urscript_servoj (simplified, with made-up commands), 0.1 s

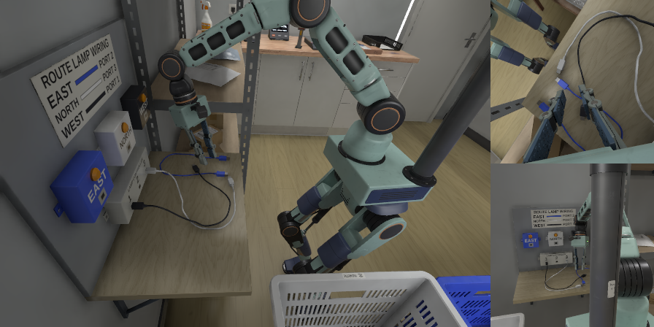R joints 16 43 13 78 -4 76 -138, 535 -50 956, -27 11 -95, 71 70 -12, 30. Torso joints 355. Base. Camera 548 580 1426, -17 -76 -62, -98 16 7
servoj([0.2824, 0.7537, 0.2271, 1.3620, -0.0679, 1.3297, -2.4020])
rq_move(199)
set_torso([0.355])
set_base([0.000, 0.000, 0.0000])

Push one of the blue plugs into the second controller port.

servoj([0.3116, 0.7707, 0.2361, 1.3491, -0.0603, 1.3704, -2.5841])
set_torso([0.356])
set_base([0.000, 0.000, -0.0001])
